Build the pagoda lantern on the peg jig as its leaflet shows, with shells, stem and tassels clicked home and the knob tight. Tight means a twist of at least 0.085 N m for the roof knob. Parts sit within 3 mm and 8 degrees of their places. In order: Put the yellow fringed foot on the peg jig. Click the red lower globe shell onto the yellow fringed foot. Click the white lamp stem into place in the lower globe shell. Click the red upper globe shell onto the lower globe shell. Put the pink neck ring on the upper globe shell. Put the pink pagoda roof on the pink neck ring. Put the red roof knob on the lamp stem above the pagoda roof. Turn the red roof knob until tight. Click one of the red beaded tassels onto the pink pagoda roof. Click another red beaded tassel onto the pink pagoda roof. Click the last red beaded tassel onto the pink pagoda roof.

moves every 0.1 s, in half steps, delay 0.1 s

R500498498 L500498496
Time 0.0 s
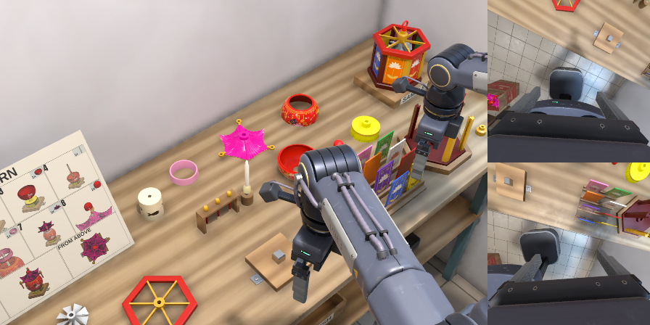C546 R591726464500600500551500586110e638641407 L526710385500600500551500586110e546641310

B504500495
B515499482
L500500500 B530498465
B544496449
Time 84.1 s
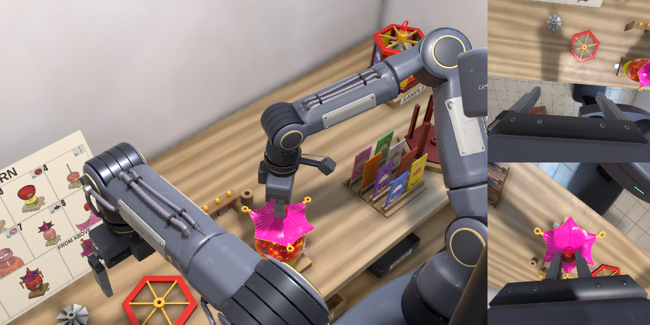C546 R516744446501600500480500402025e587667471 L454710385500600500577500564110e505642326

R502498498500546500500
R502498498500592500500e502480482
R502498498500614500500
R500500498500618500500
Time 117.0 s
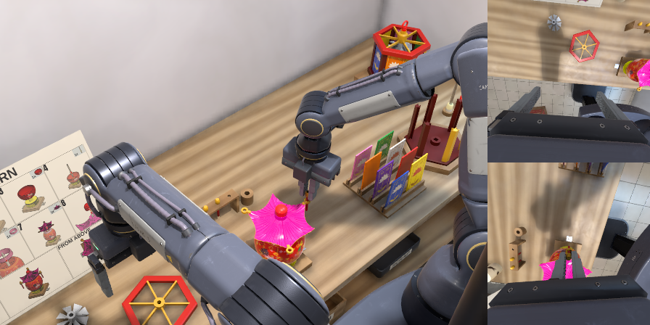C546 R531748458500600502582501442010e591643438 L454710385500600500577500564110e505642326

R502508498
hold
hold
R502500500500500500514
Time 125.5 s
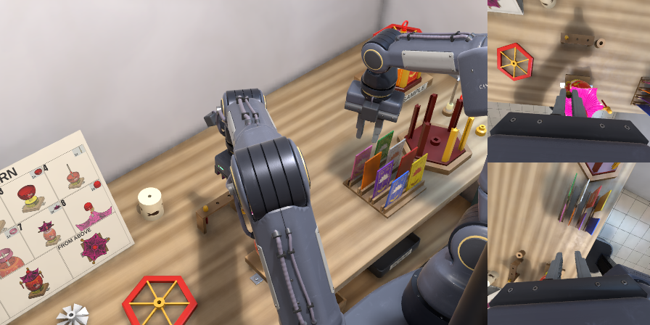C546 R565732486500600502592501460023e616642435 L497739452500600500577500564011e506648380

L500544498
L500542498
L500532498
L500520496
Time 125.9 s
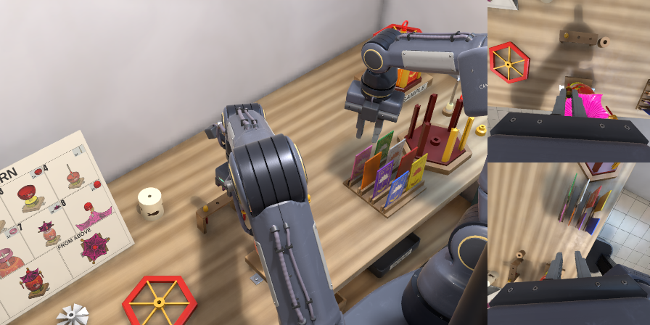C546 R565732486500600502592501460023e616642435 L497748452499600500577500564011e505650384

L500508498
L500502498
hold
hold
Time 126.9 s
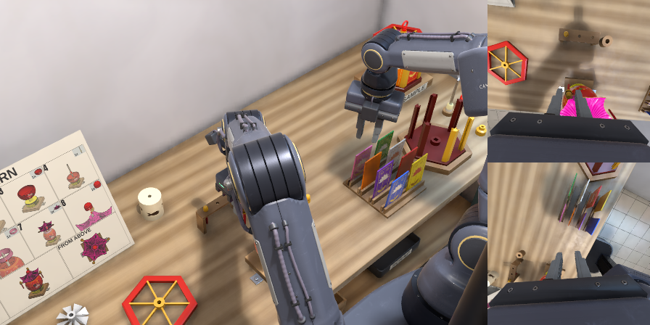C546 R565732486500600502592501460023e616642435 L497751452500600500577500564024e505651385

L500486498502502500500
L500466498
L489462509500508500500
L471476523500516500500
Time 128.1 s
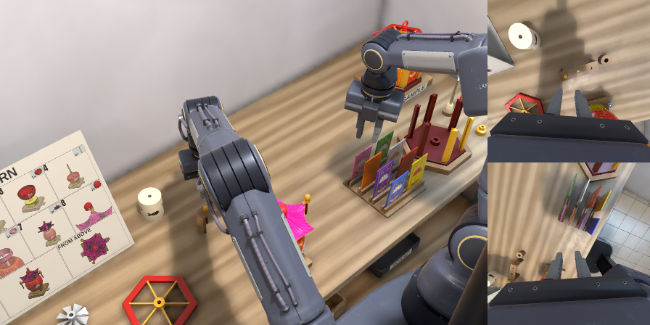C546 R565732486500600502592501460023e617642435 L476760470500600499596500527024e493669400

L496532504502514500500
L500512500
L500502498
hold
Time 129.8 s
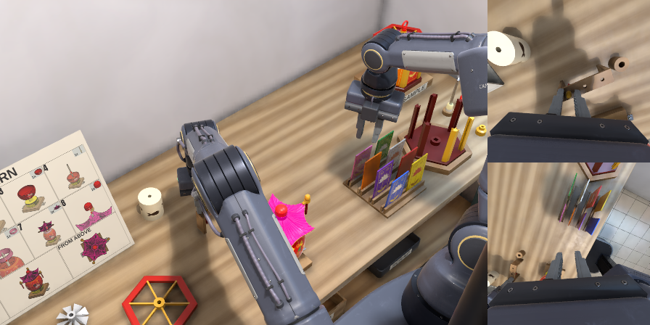C546 R565732486500600502592501460023e617642435 L474776472499600500598501517013e490678406

hold
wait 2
L500472498
L500446498
L500424498
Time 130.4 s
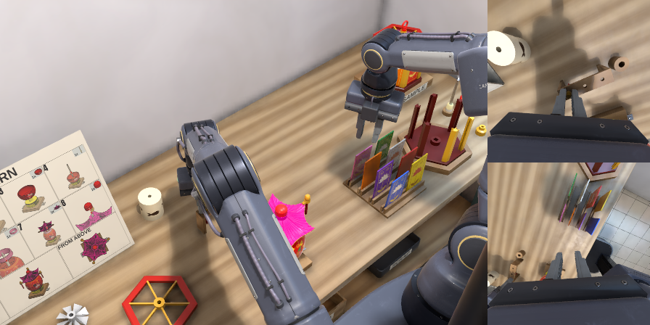C546 R565732486500600502592501460023e617642435 L474774472499600500598501517011e491677405

L502420496
L505408494
L511398487
L523396474
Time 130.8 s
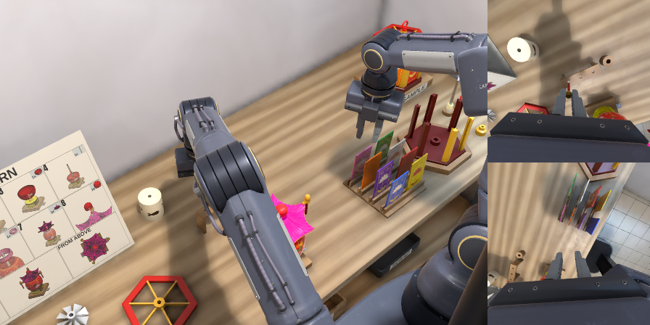C546 R565732486500600502592501460023e617642435 L475758472499600500598501517011e492670400

L536400460
L552414445
L563426434
L568446427
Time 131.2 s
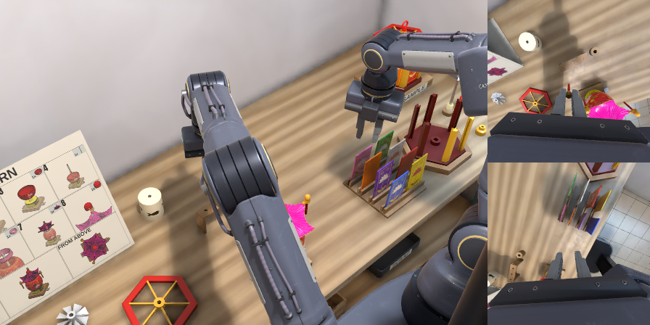C546 R565732486500600502592501460023e617642435 L482737464499600501598501517011e497657389

L575458421
L579468416
L579476416
L581484414
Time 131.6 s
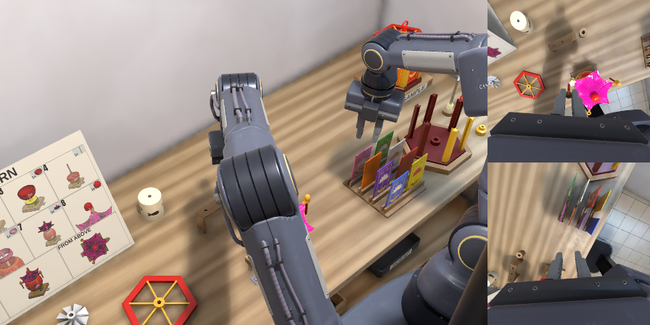C546 R565732486500600502592501460023e616642435 L497728449499600501598501517011e503646374

L581494414
L579510420
L570524427
L545536450
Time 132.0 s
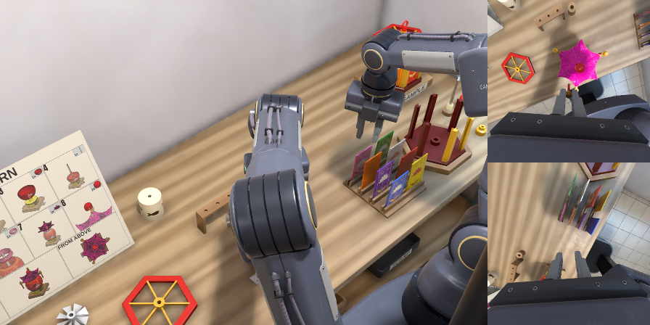C546 R565732486500600502592501460023e616642435 L513727432499600501598501517011e507641358

L523538476
L507526493
L502510496
hold
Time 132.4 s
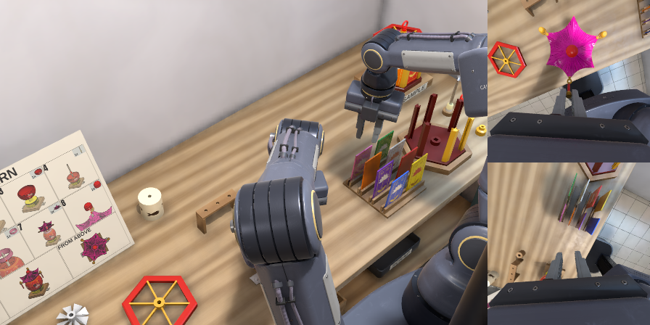C546 R565732486500600502592501460023e616642435 L520734425499600500599501517011e507640356

hold
hold
hold
hold
L500512498
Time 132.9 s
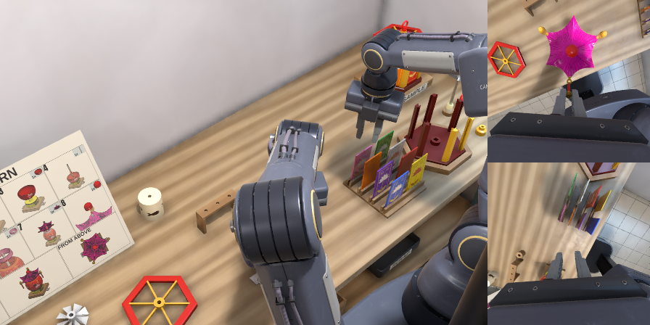C546 R565732486500600502592501460023e616642435 L520734425499600500598501517011e507640356

L502522498
L502528498502500500500
L500528498
L500534498
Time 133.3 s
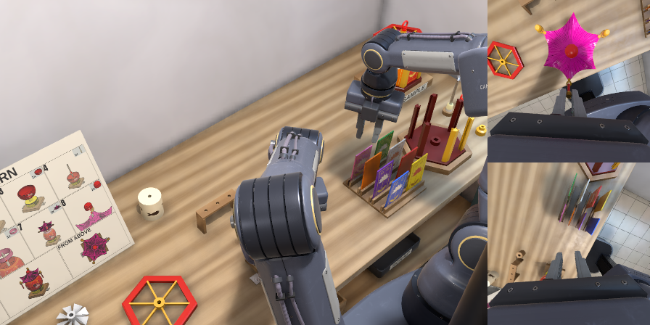C546 R565732486500600502592501460023e616642435 L520739425499600501599501517011e507641358

L500542498
L500544498
L500542498
L500530498
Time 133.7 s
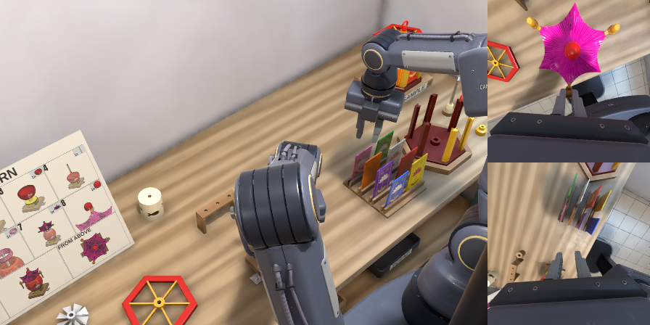C546 R565732486500600502592501460023e616642435 L520747425499600501599500517011e507642363

L500520498
hold
L500502496
hold
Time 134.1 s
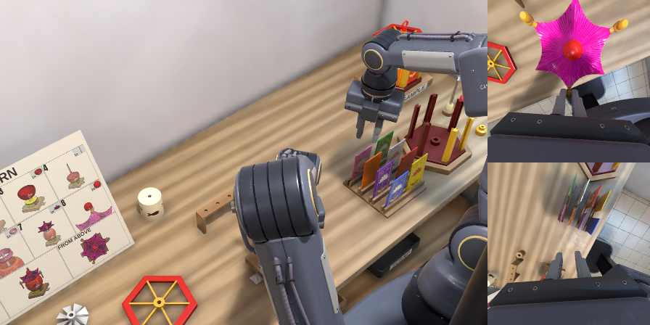C546 R565732486500600502592501460023e616642435 L520751425499600501599500517011e507642366

hold
L500500498500500500515
L500500498500500500513
hold
hold
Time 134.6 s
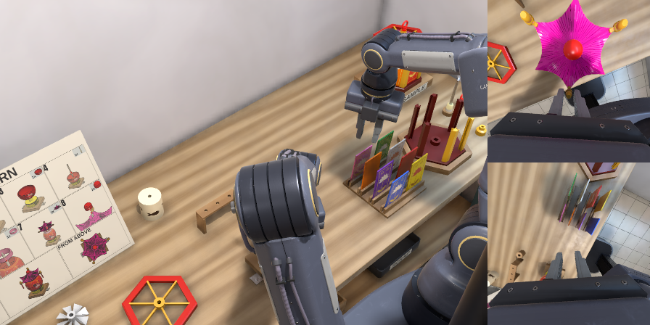C546 R565732486500600502592501460023e616642435 L520751425499600501599500517025e507642366

L500494498
L500474498
L497450494500500500540
L478430480500500500540
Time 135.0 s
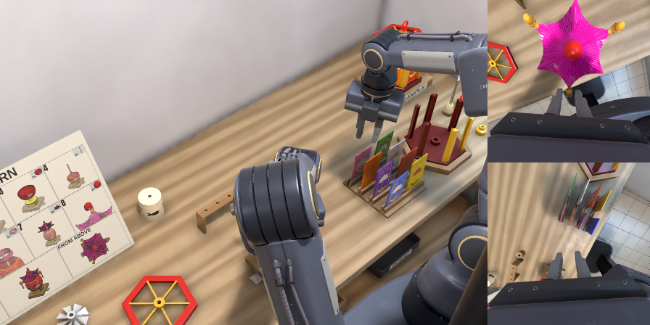C546 R565732486500600502592501460023e616642435 L520748425499600501598500517024e507642365

L458424463500500500540
L441430450500500500540
L436440441500500500540
L430450438498500500540
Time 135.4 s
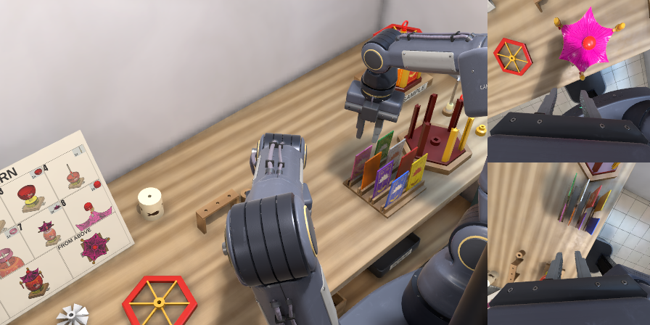C546 R565732486500600502592501460023e616642435 L510733418500600501599500517052e505640349

L434458441498500502540
L446468454498500502536
L463478468
L482490484500500500500
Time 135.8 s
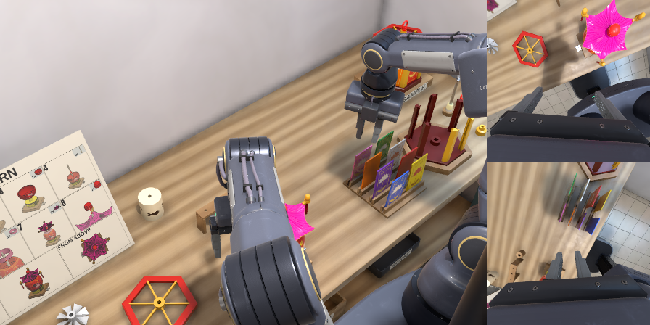C546 R565732486500600502592501460023e616642435 L498725407499600501599500517109e505641334

hold
L500500496
hold
L504500502
L514504522
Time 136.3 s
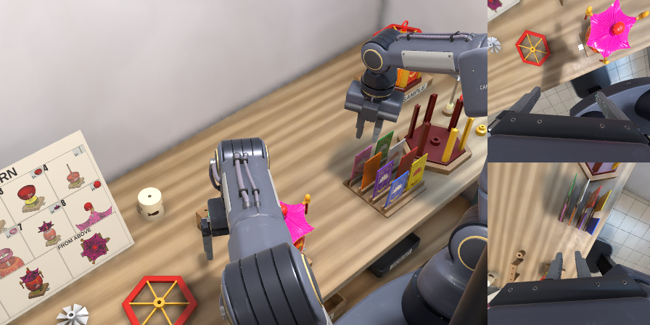C546 R565732486500600502592501460023e616642435 L496725406500600501599500517110e505641332

L525508547500498500460
L539512572500494500460
L547516587500494500460
L550520596500494500500
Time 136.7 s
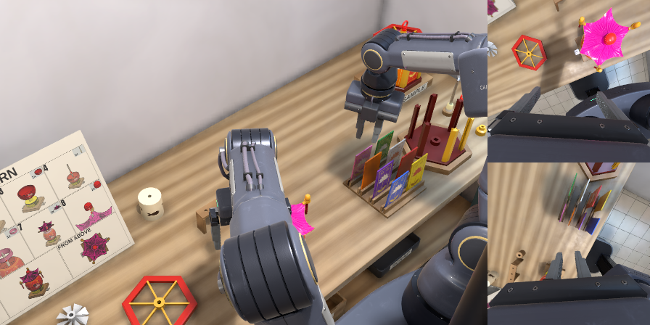C546 R565732486500600502592501460023e616642435 L501726415499600500598500519110e504640341

L550522596500494500500e517508604
L549526592500492500460
L545528585502494500460
L533530566502494498500
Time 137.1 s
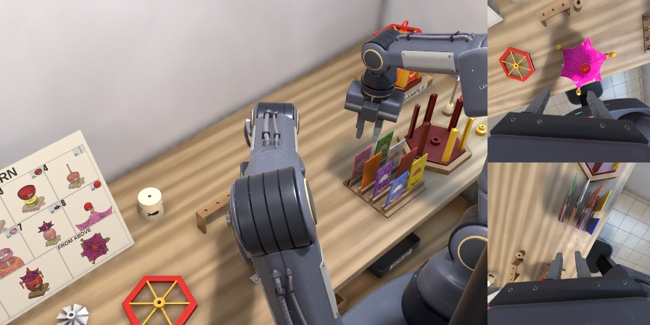C546 R565732486500600502592501460023e616642435 L511731435499600499597501524070e507642363

L520526538
L510516515
L504504502
hold
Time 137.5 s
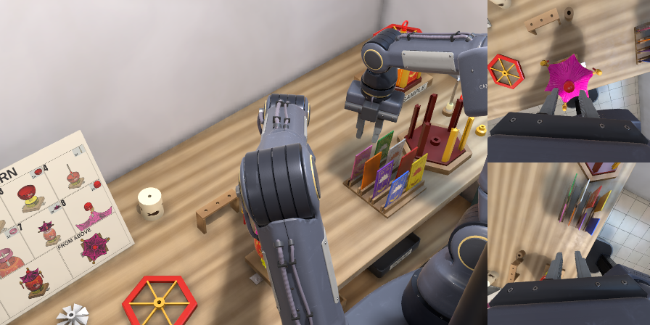C546 R565732486500600502592501460023e616642435 L516737445500600499596500526040e509645374

L498498498
hold
hold
hold
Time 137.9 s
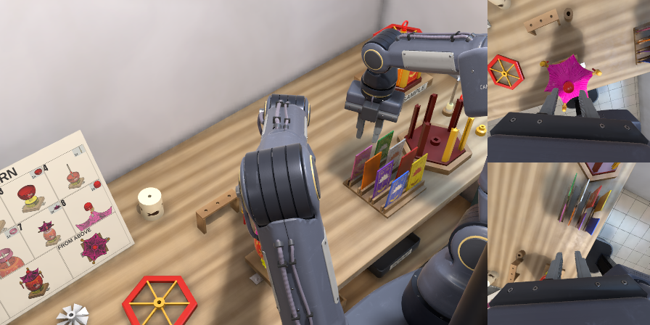C546 R565732486500600502592501460023e616642435 L516737445500600500597500526040e509645374

L500520496
L500538496
L498542498
L498532498
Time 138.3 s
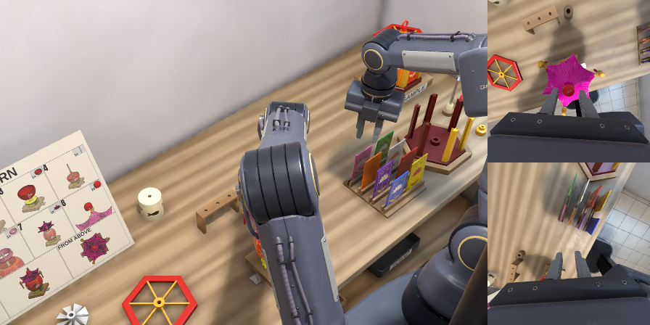C546 R565732486500600502592501460023e616642435 L516742445500600500597500526040e509646376

L500518498
hold
hold
L500498496500498500474
hold
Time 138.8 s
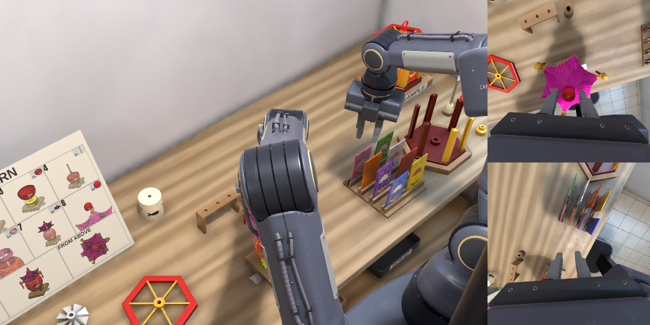C546 R565732486500600502592501460023e616642435 L516745445500600500596500526040e509647378

L500500498500500500500
L500500498
hold
hold
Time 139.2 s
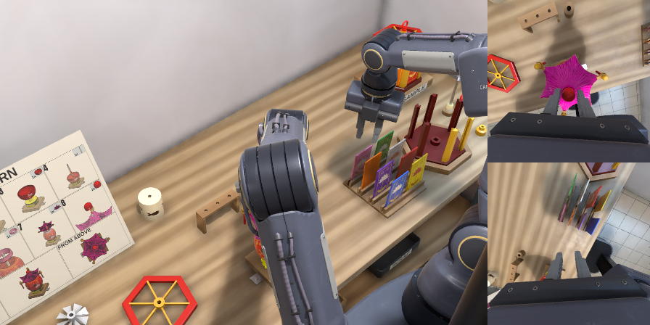C546 R565732486500600502592501460023e616642435 L516745445500600500596500527025e509647378

hold
L500498498500502500500
L500498496500506500500
hold
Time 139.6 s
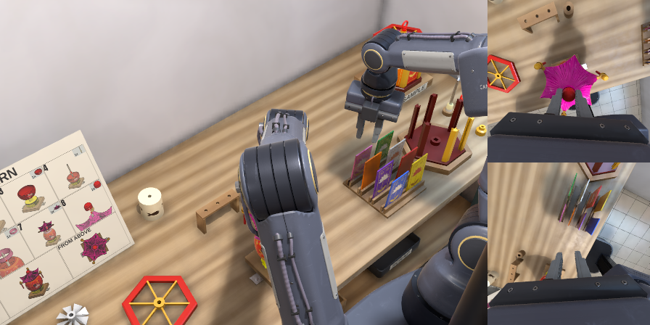C546 R565732486500600502592501460023e616642435 L516745445500600500597500526024e509647378

hold
L500498498
hold
hold
L500498498500500500516
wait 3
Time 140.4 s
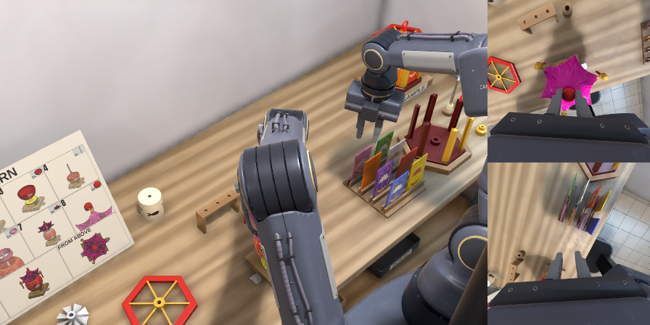C546 R565732486500600502592501460023e616642435 L516745445500600499597500524024e509647378

hold
hold
L500488498
L500466496
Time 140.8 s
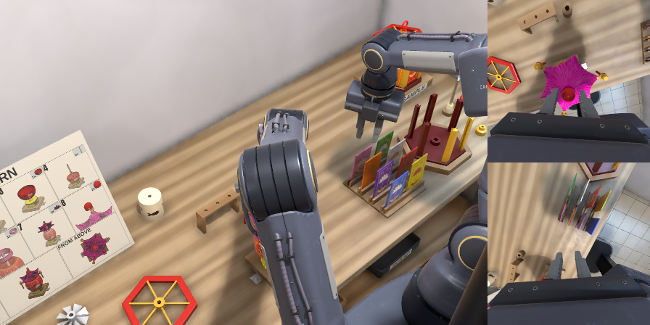C546 R565732486500600502592501460023e616642435 L516745445500600499597500524040e509647378

L489446489502500500540
L471438471500500500540
L452444455500500500540
L440454443500500500540
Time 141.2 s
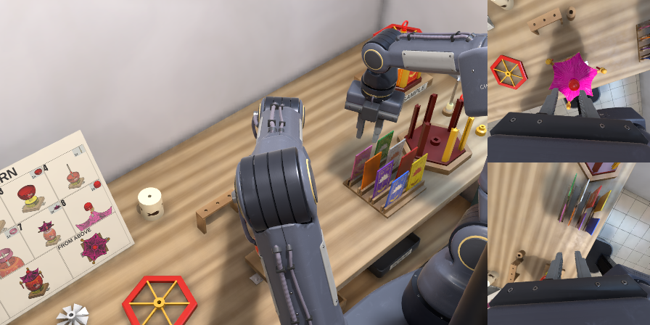C546 R565732486500600502592501460023e616642435 L512734441500600500597500524041e508644372

L432466437500500500540
L425470432500500500540
L428476434500500500533
L432480437
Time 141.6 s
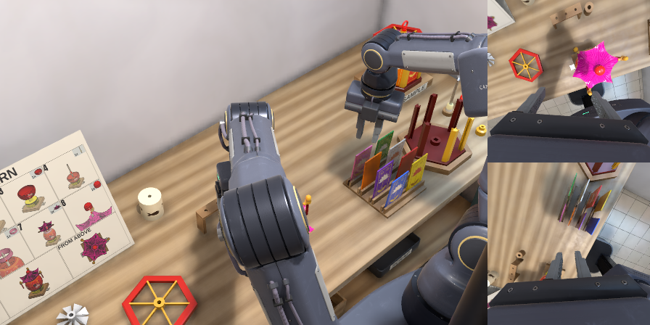C546 R565732486500600502592501460023e616642435 L498727429500600500597500524099e504642357

L441486446
L456490457
L474494475
hold
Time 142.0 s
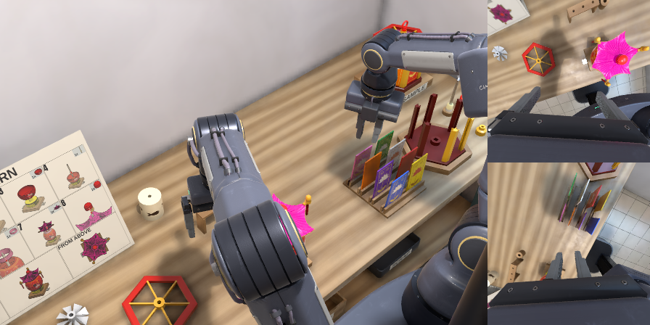C546 R565732486500600502592501460023e616642435 L487725419500600501597500524110e502641346

hold
hold
hold
hold
L502498500
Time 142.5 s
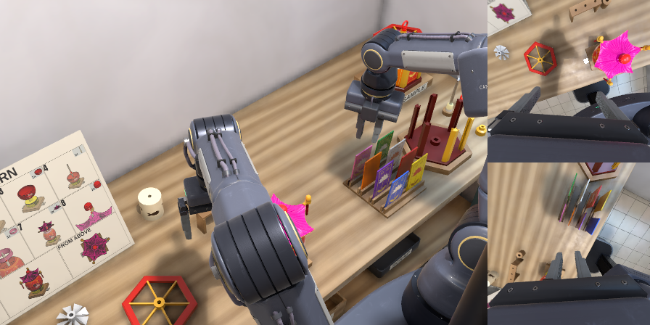C546 R565732486500600502592501460023e616642435 L486724418500600500597500524110e502641345

hold
hold
hold
hold
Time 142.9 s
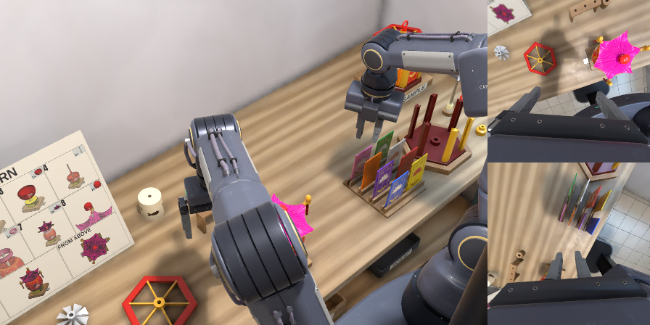C546 R565732486500600502592501460023e616642435 L486724419500600500597500524110e502641346

hold
hold
hold
hold
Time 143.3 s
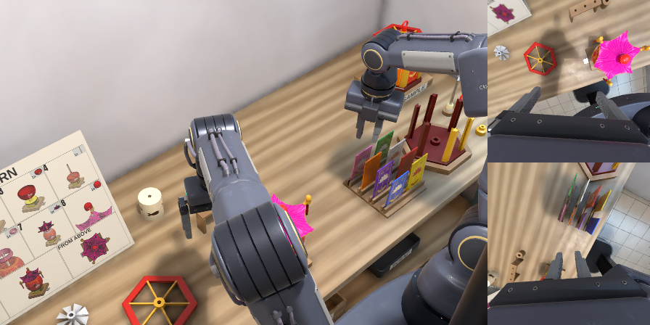C546 R565732486500600502592501460023e616642435 L486724419500600500597500524110e502641346

hold
hold
hold
hold
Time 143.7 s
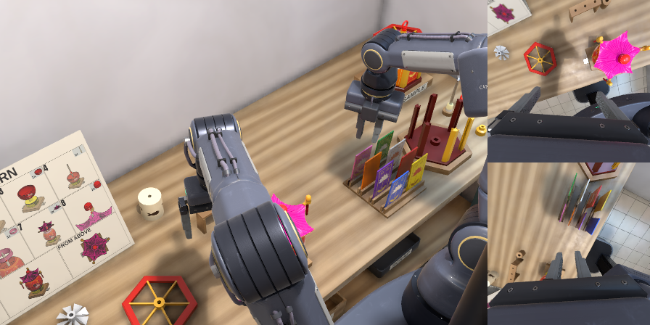C546 R565732486500600502592501460023e616642435 L486724419500600500597500524110e502641346

done
